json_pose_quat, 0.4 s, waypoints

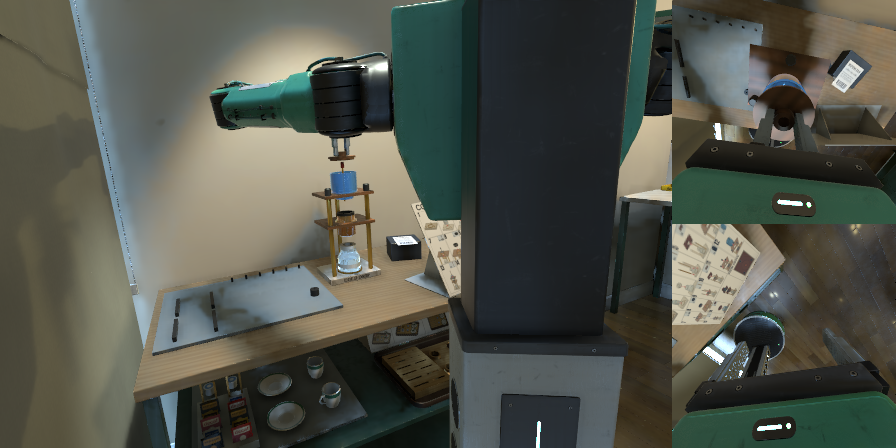R 480 -368 472, 0 0 -100, 0 -100 0, 110. L 594 333 438, 0 1 -100, 51 -86 -1, 29. Base. Camera -578 164 461, 96 17 -22, 16 -98 -7
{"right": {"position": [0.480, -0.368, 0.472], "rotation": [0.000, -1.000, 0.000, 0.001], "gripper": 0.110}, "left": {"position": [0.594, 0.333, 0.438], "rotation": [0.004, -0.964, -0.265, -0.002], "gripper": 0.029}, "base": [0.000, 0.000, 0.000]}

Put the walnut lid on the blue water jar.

{"left": {"position": [0.595, 0.333, 0.408], "rotation": [0.001, -0.964, -0.265, -0.004], "gripper": 0.000}}
